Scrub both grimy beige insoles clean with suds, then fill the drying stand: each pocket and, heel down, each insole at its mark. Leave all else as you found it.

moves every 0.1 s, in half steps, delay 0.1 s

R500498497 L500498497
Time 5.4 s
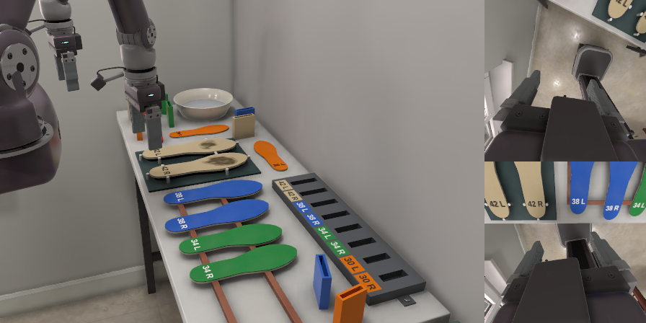C527 R447608493500600500551500414094e436492460 L388596549500600499551499414094e379475521

B499504494
B498515479
B496528461
B495537449
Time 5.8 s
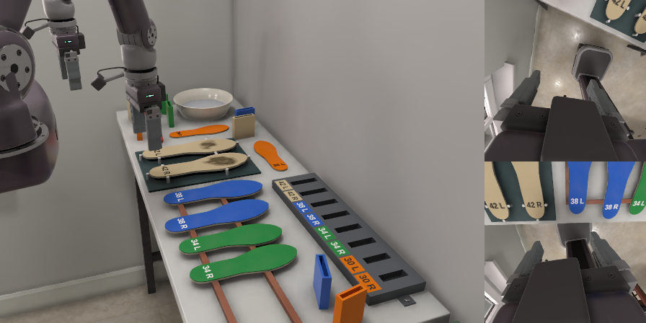C527 R447608492500600500548500412094e435492460 L390596551500600500547500412094e380475523

B494539446
B495534454
B497522470
hold
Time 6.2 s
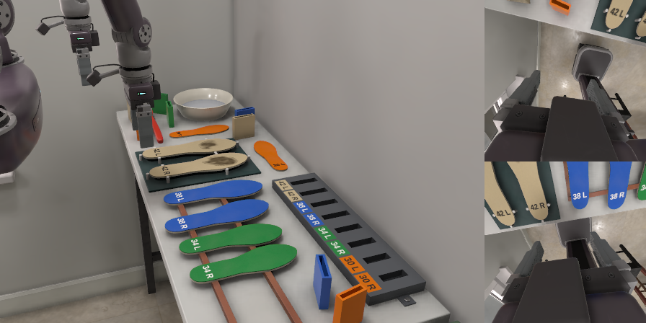C527 R444608497500600499535499406094e428492464 L396597562500600499534499406094e383475534

hold
hold
hold
hold
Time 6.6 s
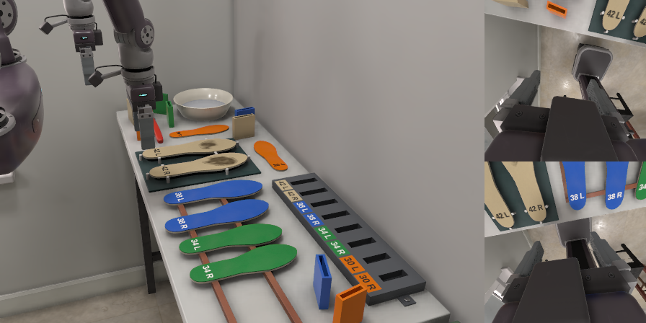C527 R446608494500600500534500406094e428492465 L398596561499600500534500406094e384475535

hold
hold
hold
hold
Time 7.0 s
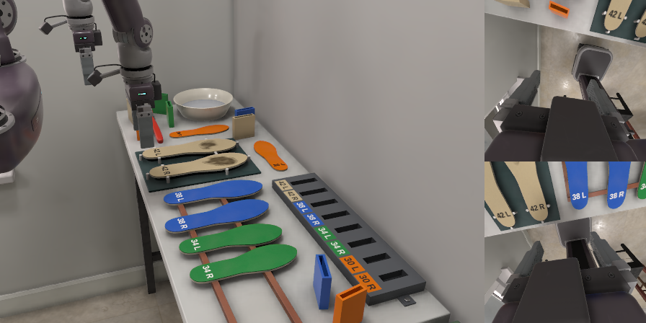C527 R445608496500600500534500406094e427492465 L397596562500600499534499406094e384475536

hold
L504506511500510500462
L510512523500520500500
L516520532500528500500
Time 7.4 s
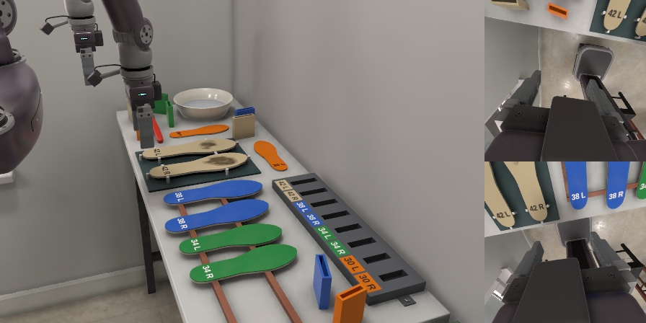C527 R445608495500600500534500406094e427492465 L398597563500600499529499404076e384476537

L520522540500534500500
L523524543501536498500
L522524544503538500500
L522526544503538500500
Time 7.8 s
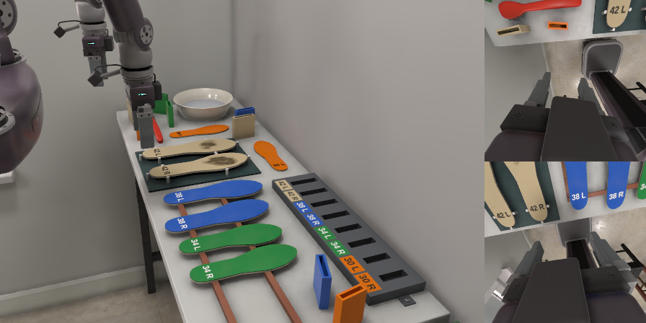C527 R445608496500600500534500406094e427492465 L403603572500600499505499400056e388481544

L522526544501538498500
L522524544501538498500
L522524544503536500500
L522524544502536501500
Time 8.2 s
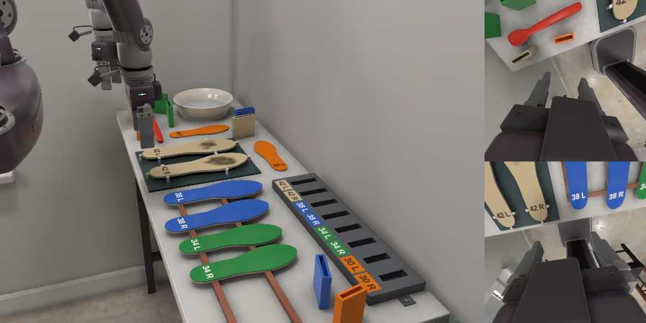C527 R445608496500600500534500406094e427492465 L407608582500600499477499403056e391489552

L522524544502538501500
L522524544501538498500
L522524544501538498500
L522524544501538498500
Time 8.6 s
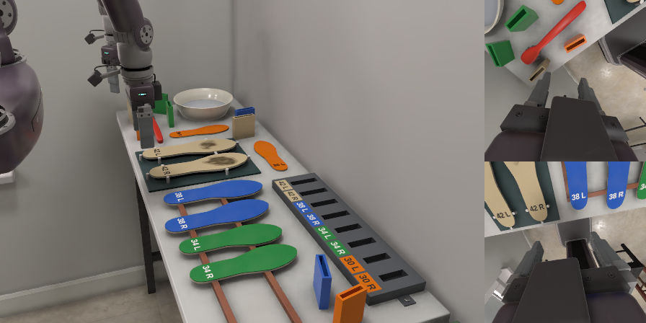C527 R445608496500600500534500406094e427492465 L412614592499600499451499413056e395496558

L523524545503536500500
L522524544503536500500
L523524543501538498500
L522524544501538498500
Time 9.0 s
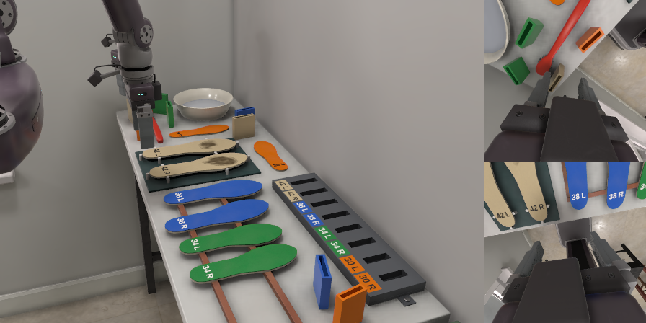C527 R445608496500600500534500406094e427492465 L417620602499600499429499429056e398505564

L522524544501538498500
L522524544501536498500
L521524541503534500500
L517520533503530500500
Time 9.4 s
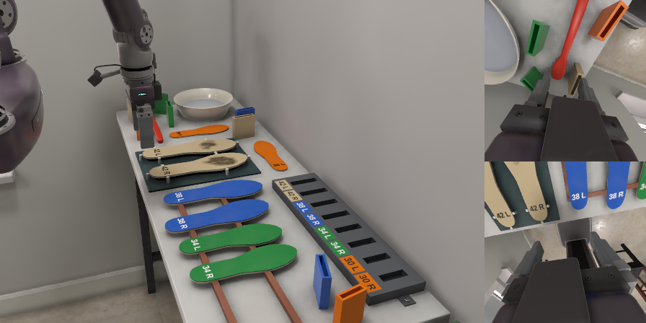C527 R445608496500600500534500406094e427492465 L421626612500600499413499451056e400516569

L512512524501522498500
L506504512501512498500
hold
hold
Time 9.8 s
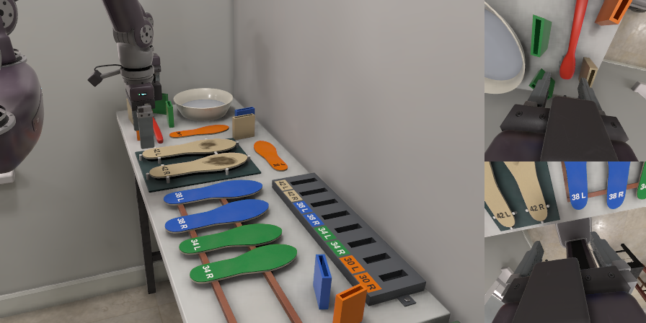C527 R445608496500600500534500406094e427492465 L424629617500600499407500464056e401523572

hold
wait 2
L498496496
hold
hold
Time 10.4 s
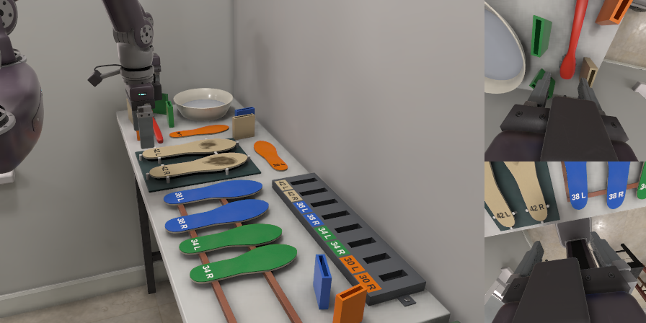C527 R445608496500600500534500406094e427492465 L424629617500600500407500464056e401522572

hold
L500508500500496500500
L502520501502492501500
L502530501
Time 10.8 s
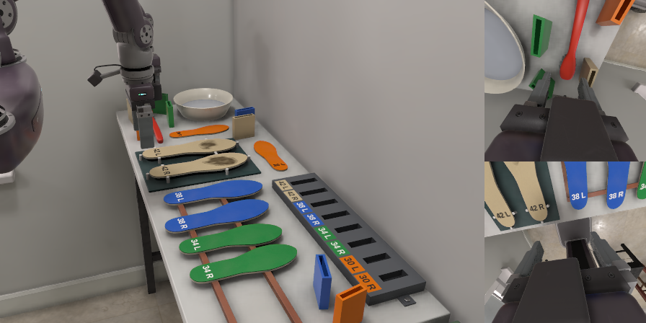C527 R445608496500600500534500406094e427492465 L424630617500600500407500462056e401523572

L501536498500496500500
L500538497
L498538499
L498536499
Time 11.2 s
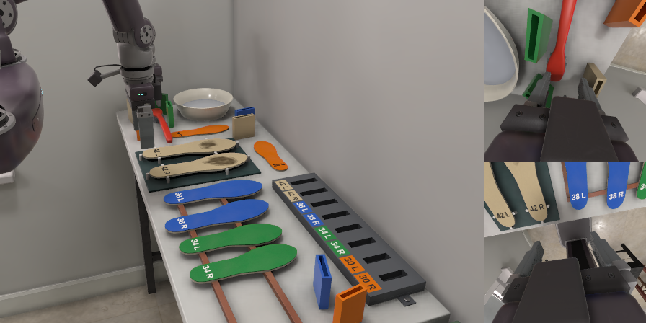C527 R445608496500600500534500406094e427492465 L424638617500600500409499460056e402530573

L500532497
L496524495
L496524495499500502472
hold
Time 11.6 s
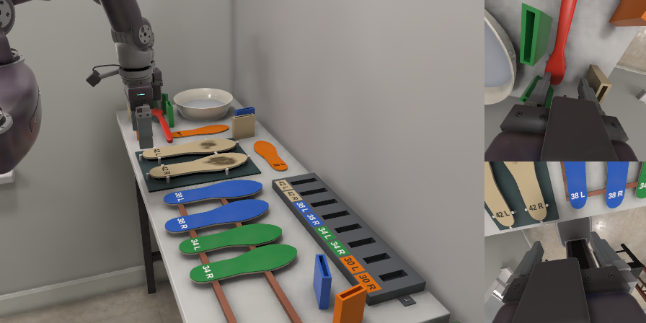C527 R445608495500600500534500406094e427492465 L424641617502600501408502460056e402534573

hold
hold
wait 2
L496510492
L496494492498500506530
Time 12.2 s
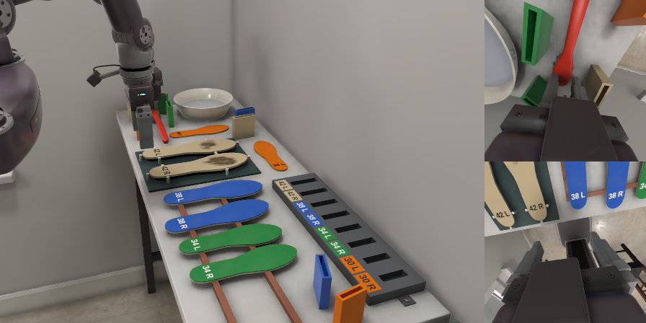C527 R445608495500600500534500406094e427492465 L425641618502600501408502460027e402534574

L498476493499502504500
L502460497500504503500
L505456496
L506464499500504500500
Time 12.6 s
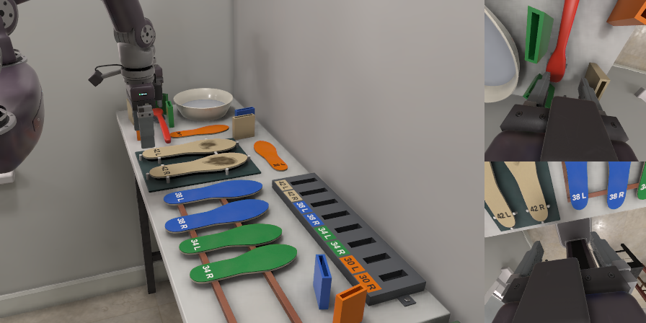C527 R445608496500600499534500406094e427492465 L425637618500600500408500461057e402530573

L503478500
hold
hold
hold
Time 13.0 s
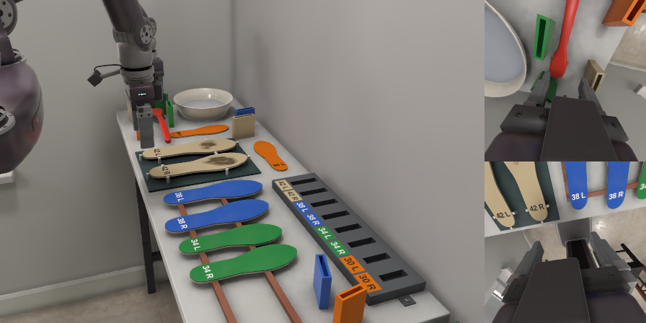C527 R445608496500600500534500406094e427492465 L426632618500600500407500463057e402527572

L518504496502506501500
L535512497502512501500
L527528498500510500500
L511540499
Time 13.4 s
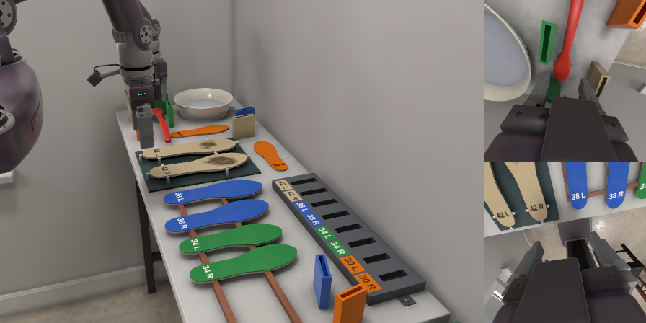C527 R445608495500600500534500406094e427492465 L429634618499600500406500466057e404530572

L500544500
L498540499
L497524498
hold
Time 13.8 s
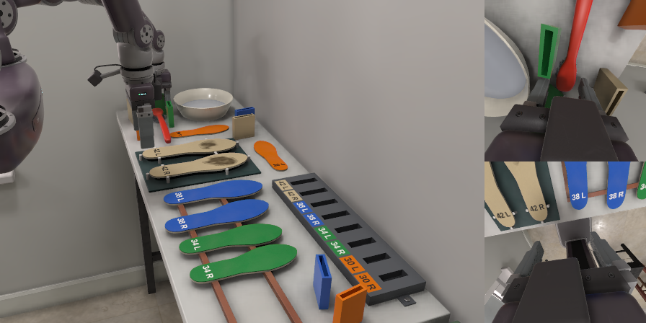C527 R445608496500600500534500406094e427492465 L431642618500600500405499468057e405539572

hold
L500496497500500500470
hold
hold
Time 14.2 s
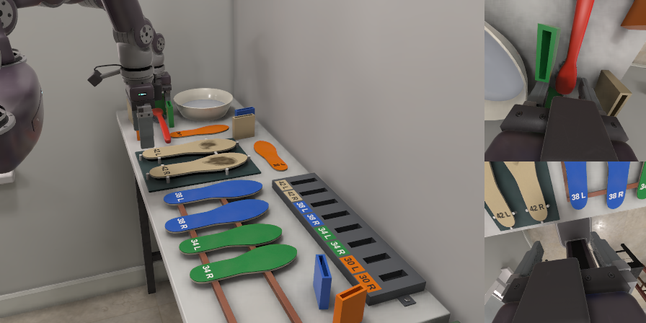C527 R445608495500600500534500406094e427492465 L431644618500600500405500468049e405540572

hold
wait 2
L498470496
L491446496
L459440484500498500500
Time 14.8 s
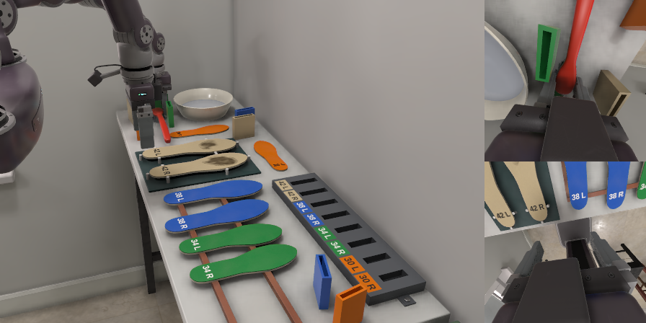C527 R445608496500600500534500406094e427492465 L431644618500600500405499468036e405538572

L433450472500494500500
L450454477498482499500
L484456488494470498500
L511458499494462498500
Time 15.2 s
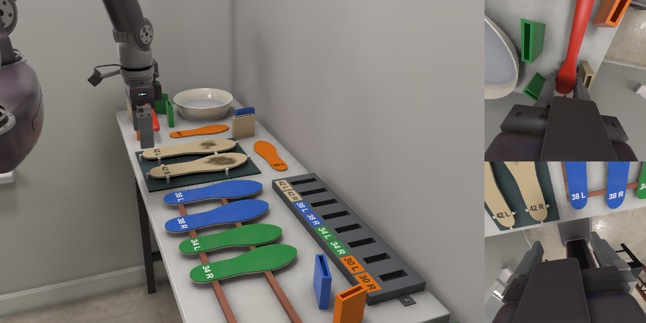C527 R445608495500600500534500406094e427492465 L422631614501600501407501462036e400522571

L522458501495462496500
L524458501495462496500
L523458500495462496500
L524458501495462496500
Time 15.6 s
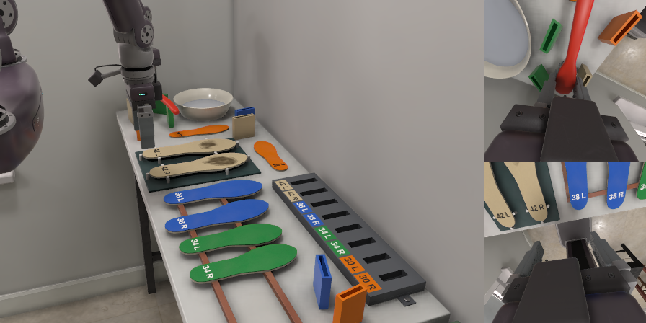C527 R445608496500600500534500406094e427492465 L425623615503600497421501438036e400518570

L524460501495462496500
L523460503496462495500
L523458503496462495500
L523458503496462495500
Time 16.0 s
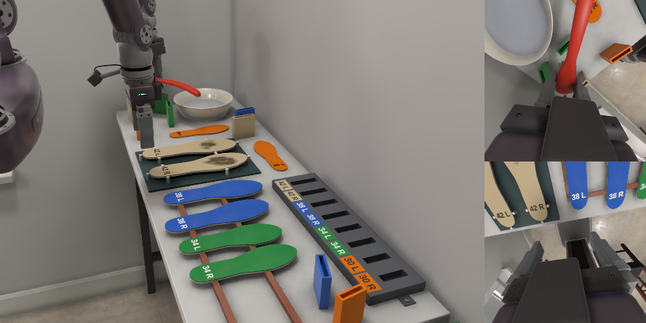C527 R445608496500600500534500406094e427492465 L431615615507600496442500419036e401515569

L523460503498462493500
L523460503499462494500
L523458503499462494500
L526458502499462494500
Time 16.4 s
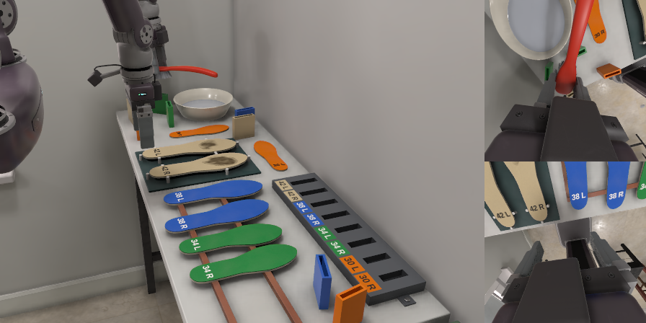C527 R445608496500600500534500406094e427492465 L435608617511599496464501407036e401511567

L524460501498462493500
L523466503498462493500
L524476505499462494500
L526498505501462496500
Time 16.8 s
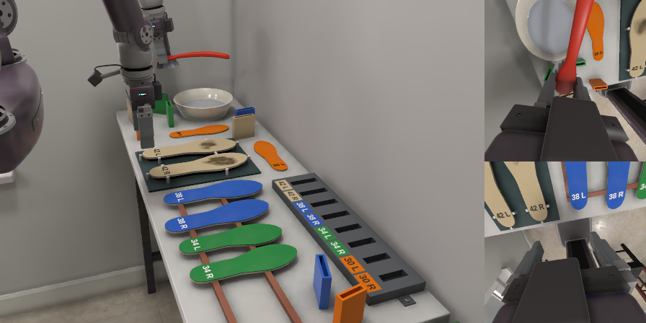C527 R445608496500600500534500406094e427492465 L441599618516599499495500400036e402507566

L526516505502462494500
L528528506502462494500
L528530506502462494500
L526532505502462494500
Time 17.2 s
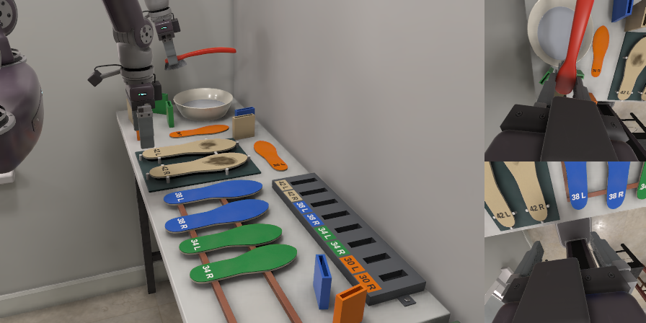C527 R445608496500600500534500406094e427492465 L446601619518598504520501402036e405510565

L526532505503462492500
L526532505503462492500
L525532504504462495500
L526530505504462495500
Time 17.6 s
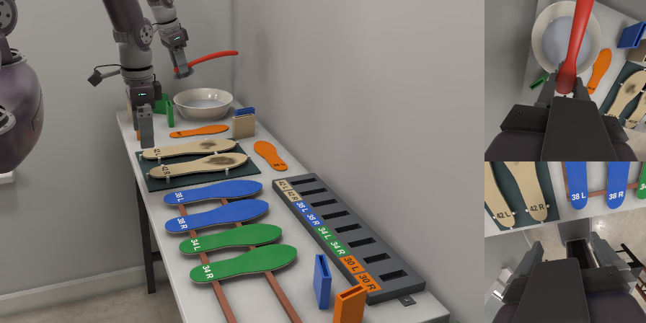C527 R445608496500600500534500406094e427492465 L452609621520597511547500412036e408516566

L525530507504462495500
L525532507506462495500
L525532507506462495500
L525530507505462496500
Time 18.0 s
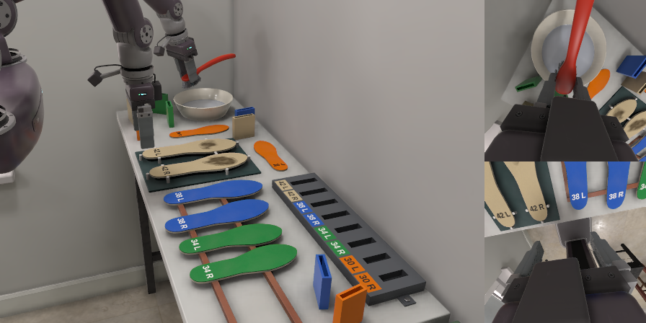C527 R445608496500600500534500406094e427492465 L459617623518596520572501431036e413523565

L524528505504464495500
L518524503505470496500
L514516501505478496500
L507506500502488497500
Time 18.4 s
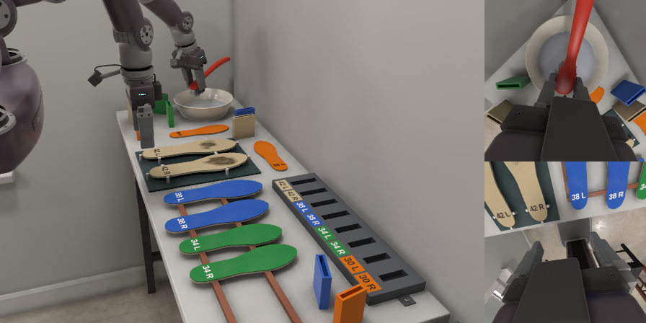C527 R445608496500600500534500406094e427492465 L464624625514595527587501452036e417532564

L501500498
L497496498500498500500
hold
hold
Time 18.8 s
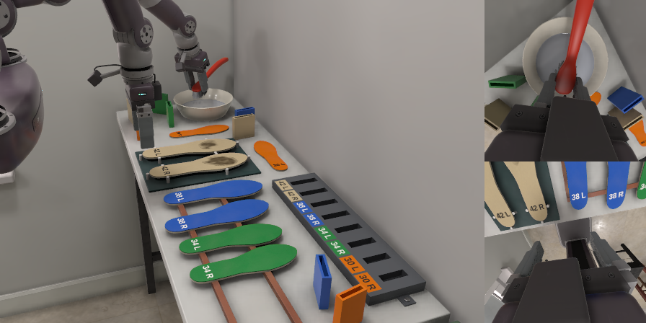C527 R445608496500600500534500406094e427492465 L465625625514595529590500457036e418534563

L500514497
L500532497
L500548497
L500552497503500500500
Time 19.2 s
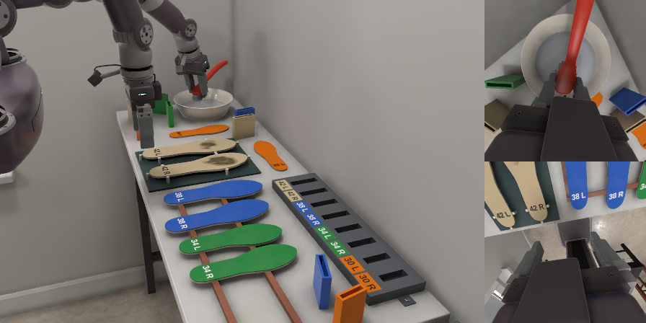C527 R445608495500600500534500406094e427492465 L465629625513595528590500457036e418537564

L500546497
L500534497
L498516499501502498500
hold
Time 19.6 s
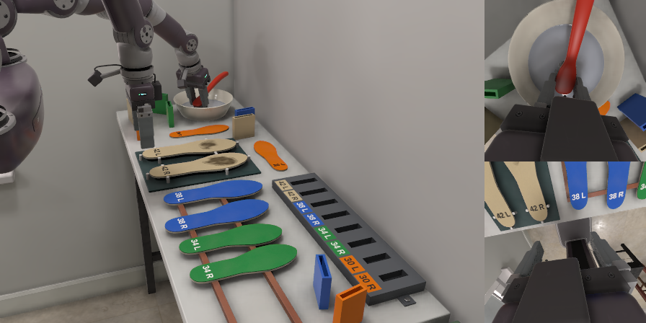C527 R445608496500600500534500406094e427492465 L465639625513595529590501457036e419547564

L498498496501500498500
L498498496
hold
hold
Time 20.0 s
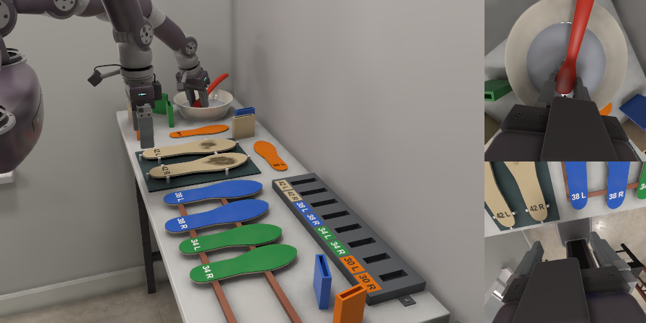C527 R445608496500600500534500406094e427492465 L465640625514594530590500457036e418547564

hold
R508498473 L500470497
R516498449 L498442496500502500500
R517498438 L498426493499512502500
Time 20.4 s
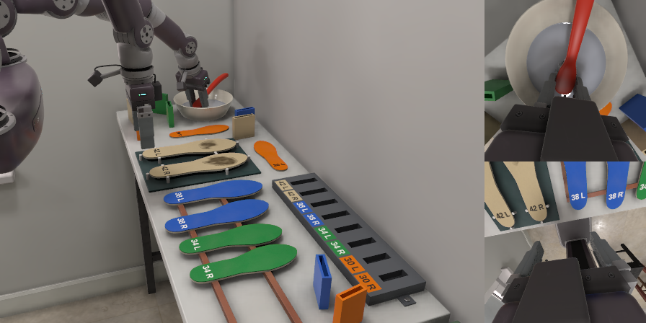C527 R445608495500600500534500406094e428491464 L465640625514595529590500457036e418545564

R514498445 L497432485498524503500
R510498467 L492450468495532504500
L485474451494536505500
L482488438494538505500
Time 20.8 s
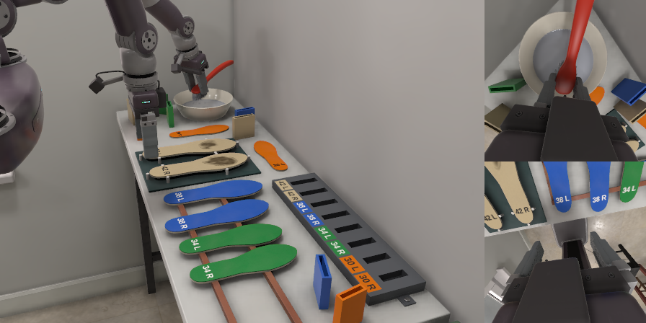C527 R449608484500600500534500406094e431489459 L464625622517595526583501444036e417531563

L482494431495538504500
L482494428495538504500
L480494427495538506500
L479494429495538506500
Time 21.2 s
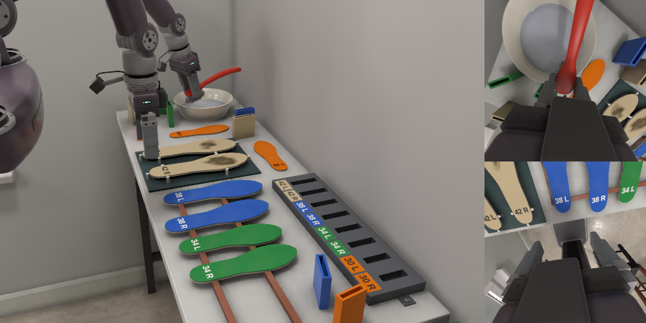C527 R449608484500600500534500406094e431489459 L461624609520596517564500423036e416520560

L479496429495536506500
L480496431496536505500
L481496430498538506500
L484494429498538506500
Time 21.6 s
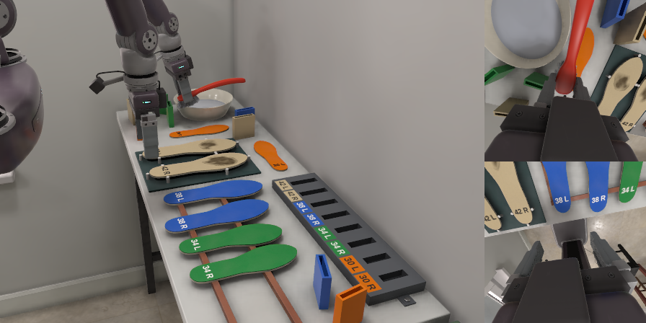C527 R449608484500600500534500406094e431489459 L457623595520598509541500409036e415513556

L491494430497538508500
L504494432498538506500
L519494436500538507500
L526494437500536507500
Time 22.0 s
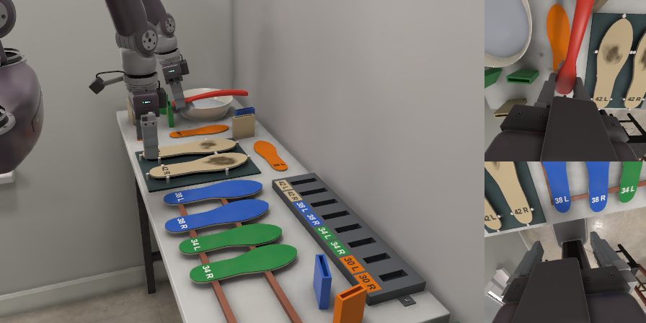C527 R449608484500600500534500406094e431489459 L455622581517599503514501401036e416509551

L527494438501536506500
L529494439501536506500
L530494438501538506500
L530494438501538506500
